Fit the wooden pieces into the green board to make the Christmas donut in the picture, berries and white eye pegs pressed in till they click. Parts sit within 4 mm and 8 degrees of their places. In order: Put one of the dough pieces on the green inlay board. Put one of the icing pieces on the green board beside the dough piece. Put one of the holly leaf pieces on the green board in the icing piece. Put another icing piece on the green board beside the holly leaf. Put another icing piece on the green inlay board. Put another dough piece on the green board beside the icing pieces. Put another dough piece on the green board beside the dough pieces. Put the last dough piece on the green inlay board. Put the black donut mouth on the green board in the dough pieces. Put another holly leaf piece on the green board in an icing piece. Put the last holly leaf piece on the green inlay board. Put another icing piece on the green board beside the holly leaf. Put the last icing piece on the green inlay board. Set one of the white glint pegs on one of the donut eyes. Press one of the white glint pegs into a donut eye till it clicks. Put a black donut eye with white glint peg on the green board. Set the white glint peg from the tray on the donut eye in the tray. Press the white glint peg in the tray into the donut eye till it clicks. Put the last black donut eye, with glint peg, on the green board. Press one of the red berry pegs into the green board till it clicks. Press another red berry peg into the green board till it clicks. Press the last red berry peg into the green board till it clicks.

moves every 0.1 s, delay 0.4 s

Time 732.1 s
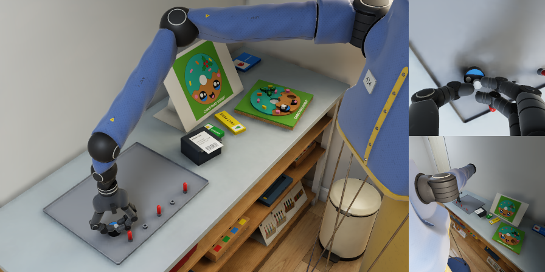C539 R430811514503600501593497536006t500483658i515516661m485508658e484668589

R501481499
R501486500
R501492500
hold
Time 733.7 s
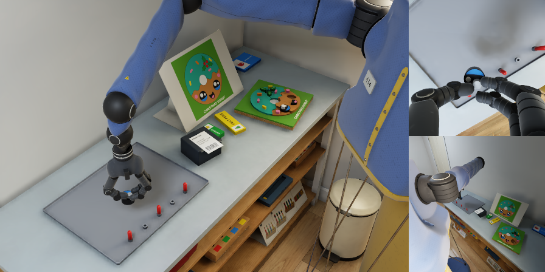C539 R445786533502600500598498518006t500483658i515516661m485508658e489651618

R546500552501518499500t500507497i500491496m500498500e530506559
R546499552500518498500m500498500e533505556
R546498553500518498500e538504559
R545498551500518499500t500507497i500489495e540505554
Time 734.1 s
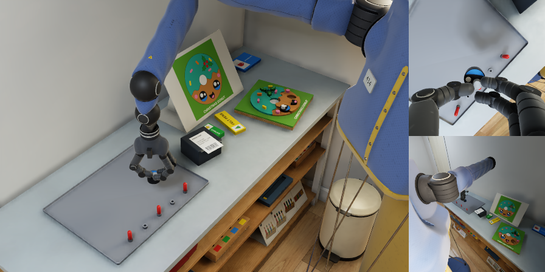C539 R464786554502600499599498490005t500484658i515516661m485506657e499653645

R545499551501518499500e544506555
R545499551501518499500e548507553
R546500552501518499500e553508552
R545499551500518499500e558508550
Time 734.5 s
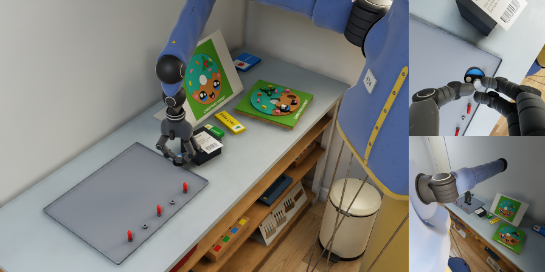C539 R483786577503600498593497464004t500484659i515516661m485504657e515654669

R544499551500517499500e563509549
R544499550500517499500e567510545
R543499548501516499500t500503498i500491496m500502501
R541499545501516499500t500504498
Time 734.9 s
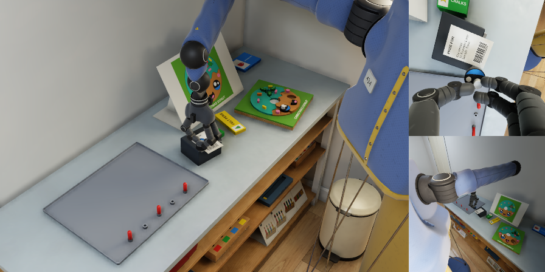C539 R502786598502600497581496441003t500484659i515516661m485504657e537657691

R540498545501516499500i500491495m500501500
R539499544500516499500i500492496m500500501
R538499543500515500500t500504498m500500501
R538499543501515500500m500501501e582515519
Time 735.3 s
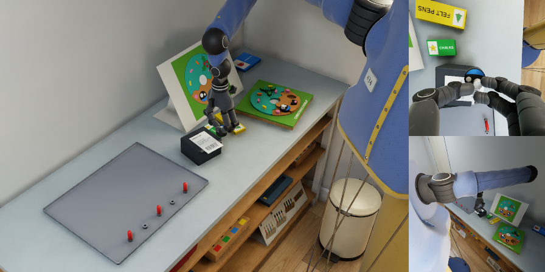C539 R520786619503600497564496423004t500484659i515516661m485505658e566661709

R538498542501514500500
R538499542500515499500m500500499
R538499544500515499500t500505497i500491495m500499499
R538499545501515500500e582508498
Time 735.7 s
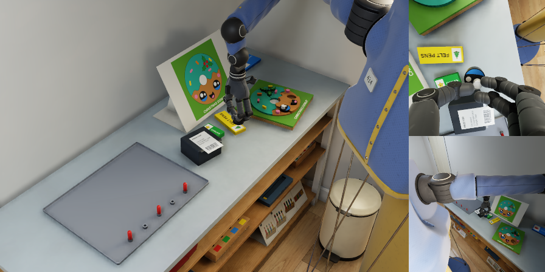C539 R536786638502600496545495411004t500484659i515516661m485506659e599666719

R540499546501516500500e582510492
R542499547501517500500e583507488
R543499548501517500500t500504498i500492496e578505483
R544499550501518499500m500501501e575500481
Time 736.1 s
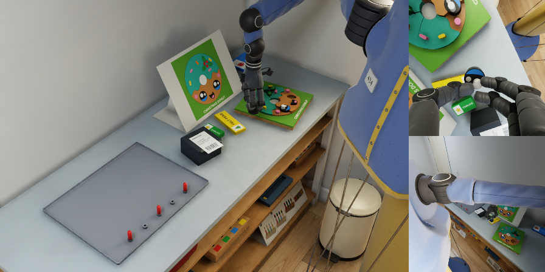C539 R552786656501600495525495403004t500484659i515516661m485506658e634670720

R544500551500519499500i500491495m500500501e569498478
R544504551501521500500i500492496e564500475
R542507549501521500500e553500476
R538512544501518500500t500505497i500491495m500500499e536485483
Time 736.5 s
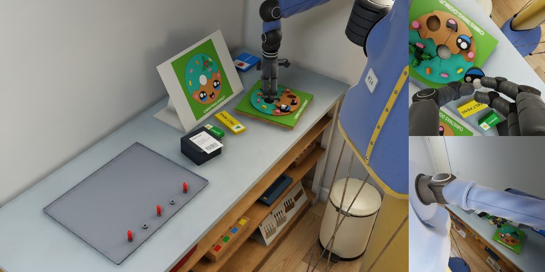C539 R570786677500600495500495400004t500484659i515516661m485505658e667672714

R532517537501514500500e516466493
R523521528t500506497m500499499e502467500
R515523518501502500500i500490495e499489500
R507520509t500507496i500489494m500498499e500506500
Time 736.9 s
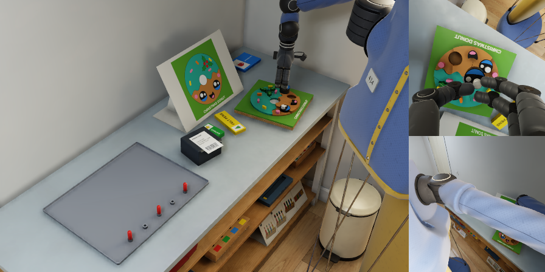C539 R588790698499600494471494404004t500484659i515516661m485506659e691670704

R503514503
R501508499
hold
Rt500505497i500491495m500501501
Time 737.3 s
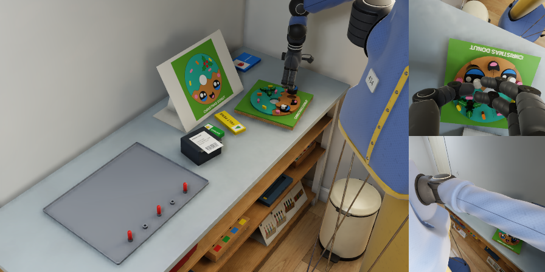C539 R596799707499600495465495407004t500484659i515516661m485505658e692662703

Rt500503499i500492496m500503502
Rt500503498
Rm500502501
R498499499
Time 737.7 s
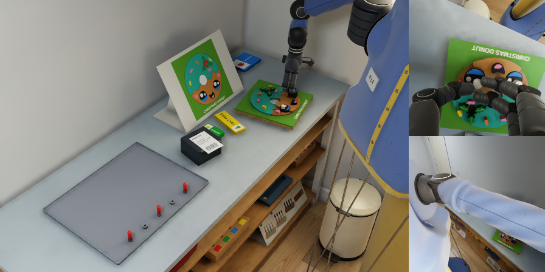C539 R596801707499600495465495407003t500484659i515516661m485504657e692663703

R496498498
hold
hold
hold
hold
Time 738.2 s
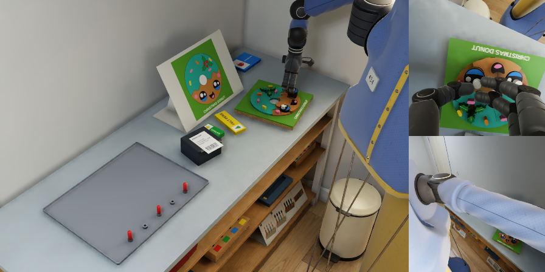C539 R596801707499600495465495406005t500483659i515515661m485506659e692663704

hold
R499499499
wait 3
R500501498
R500503498
R499503498
hold
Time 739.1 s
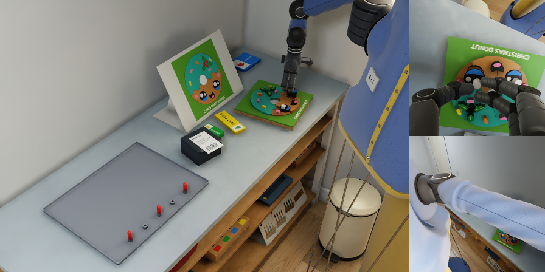C539 R595801707499600495465495406005t500483659i515515661m485506659e691663704

hold
hold
hold
hold
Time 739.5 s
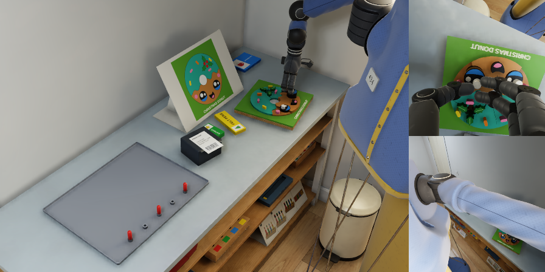C539 R595803707499600495465495406005t500483659i515515661m485506659e691664704

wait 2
R500500499
R500501499
R500502498
R499502498
R499502499
R499502499
hold
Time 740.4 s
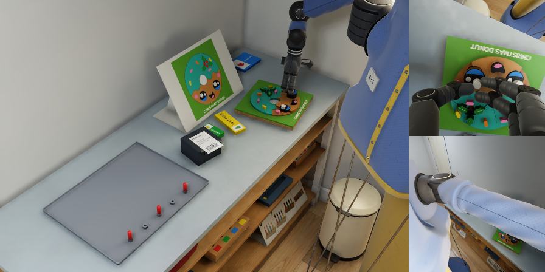C539 R595803707499600495465495406005t500483659i515515661m485506659e691664704

hold
hold
hold
R500501499
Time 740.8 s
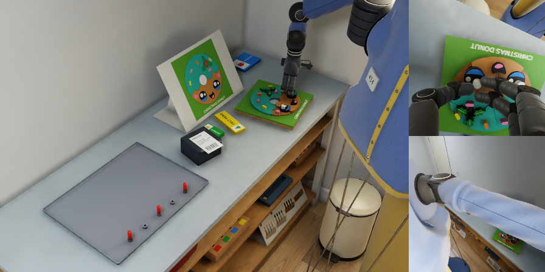C539 R595805707499600495465495406005t500483659i515515661m485506659e690665704

R500503499e498506501
R499504499e498508501
R499504499
hold
hold
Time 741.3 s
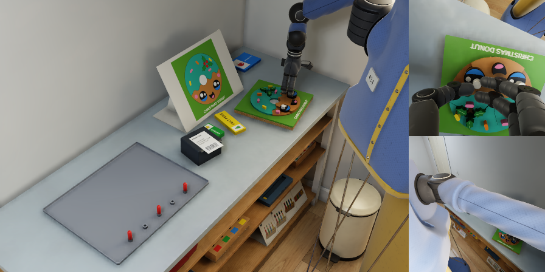C539 R595805707499600495465495406005t500483659i515515661m485506659e690665704

hold
R499500498
R499502499
R499503499
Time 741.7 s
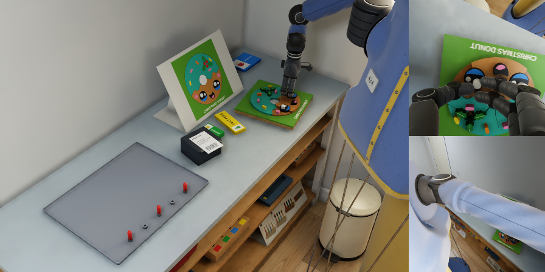C539 R595807707499600495465495406005t500483659i515515661m485506659e690666704

R499503499
hold
R500500499
Rt500504499i500492496
hold
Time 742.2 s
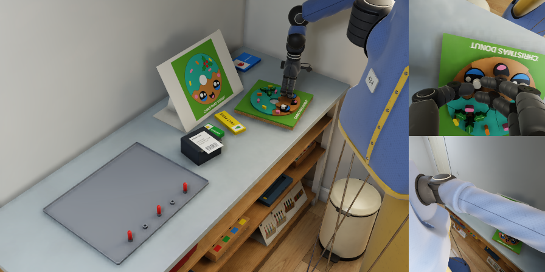C539 R595808707499600495465495406005t500483659i515515661m485506659e690667705

Rt500503499i500494497
Rt500501499i500498499
Rt500499500i500501500m500501500
Rt500497500i500502500m500503500
Rt500496500i500504500m500504500
Rt500495500i500505500m500505500
Rt500497500
Rt500500499i500500499m500508501
hold
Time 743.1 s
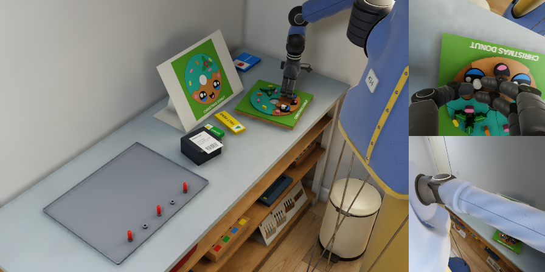C539 R595809707499600495465495406008t500482659i515517661m485508659e690667705

Rt500502500i500498499
R499498499
R499493499t500501500i500499500
R499489497
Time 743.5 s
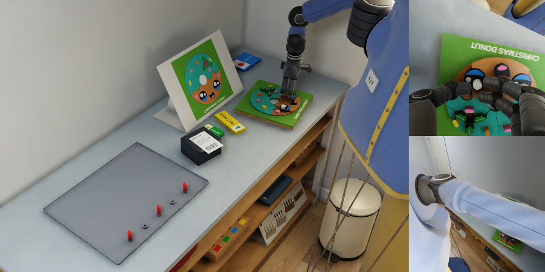C539 R595809707499600495465495406016t500479659i515520661m485514659e690667705

R495487489
R490488478e494502503
R484492467t500501500i500499500e487507506
R479494457e479507510
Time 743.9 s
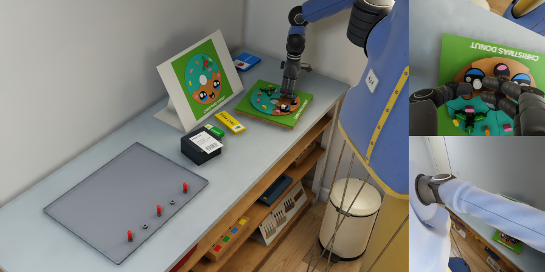C539 R595807707499600495465495407016t500480659i515519660m485518660e690666704

R474496448e469508514
R471497441e460511516
R470498439e454511518
R470498438e444511518
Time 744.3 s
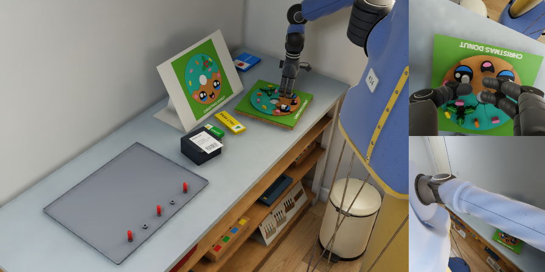C539 R591803697498600496465495407015t500481659i515518660m485518660e686667706

R470498439e436509518
R470498441500499499500e428507518
R471499446e425506514
R473499452e427501509
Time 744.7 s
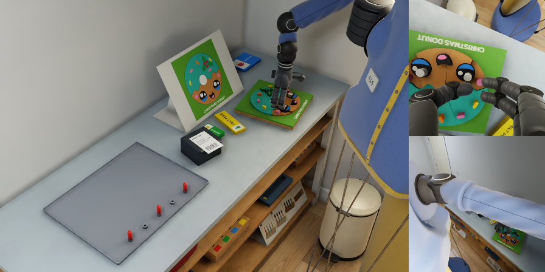C539 R579803673498600496465496406014t500481659i515518660m485518660e667671714

R475499456e428497505
R475498459e428495500
R476499462
R476498464
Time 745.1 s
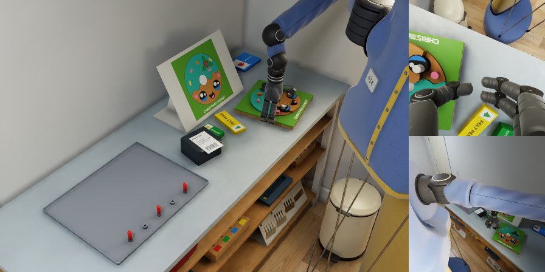C539 R566803650499600497466497406014t500481659i515518660m485518660e635672720

R475498465
R474498466500500500500
R474499465e436493481
R471499463e438497478
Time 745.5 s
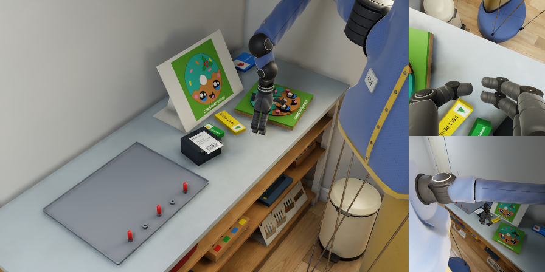C539 R555803633499600497465497406014t500481659i515518660m485518660e601669719

R468499460
R463498458
R458498457500499500500
R455498456
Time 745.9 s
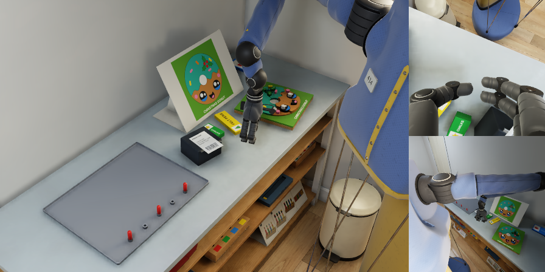C539 R544803619500600497465497406014t500481659i515518660m485518660e570665710

R452498455e442494456
R450499455
R449498456
R451498458500500501500e459497457
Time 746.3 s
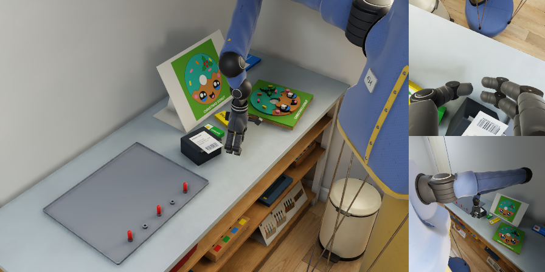C539 R527803602500600497466497406014t500481659i515518660m485518660e541664694

R453498460
R457499463
R464499468
R471498474e481499474
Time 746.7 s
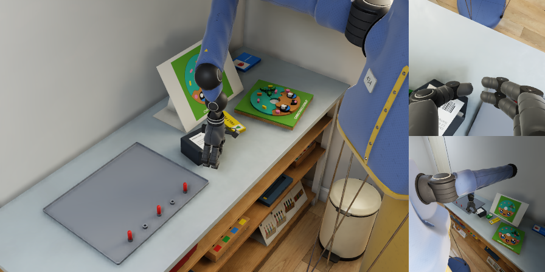C539 R505803583500600497466498406014t500481659i515518660m485518660e519662675

R480498482500499501500
R486498488
R492498492
R496499495
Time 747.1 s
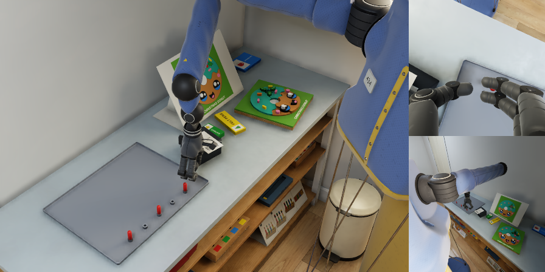C539 R488803569500600498466498406014t500481659i515518660m485518660e508662660

hold
hold
hold
hold
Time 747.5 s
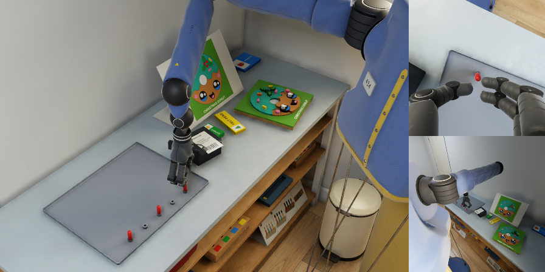C539 R482803564500600498467498406014t500481659i515518660m485518660e505661656

hold
R503499500
R504499500
hold
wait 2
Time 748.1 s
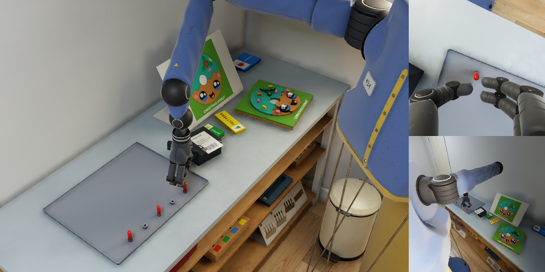C539 R482803564499600498467498406014t500481659i515518660m485518660e505661656

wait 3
R501503499e498500498
R501509499
R501510499
R502509500
R501507500
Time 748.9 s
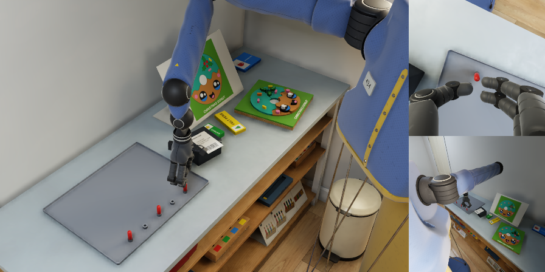C539 R482803564499600498467497406014t500481659i515518660m485518660e505661656

R501507500
hold
R502500499
hold
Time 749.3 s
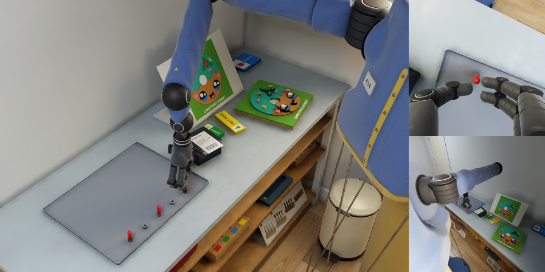C539 R482807564499600498467498406014t500481659i515518660m485518660e504664655

Rt500505500i500495500m500495500
hold
Ri500495500m500495500
Rt500504500i500495500m500495500
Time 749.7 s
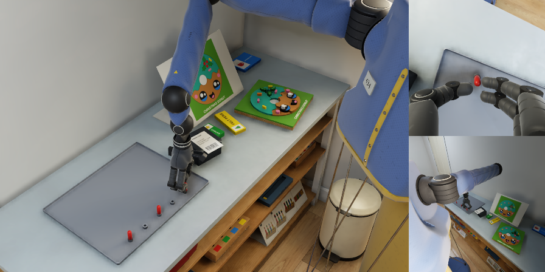C539 R482809564499600498467498406014t500481659i515518660m485518660e504665654

Rt500499500i500499500m500495500
Rm500495500
Rt500501499i500498499m500500499
Rt500503498i500496498m500500499
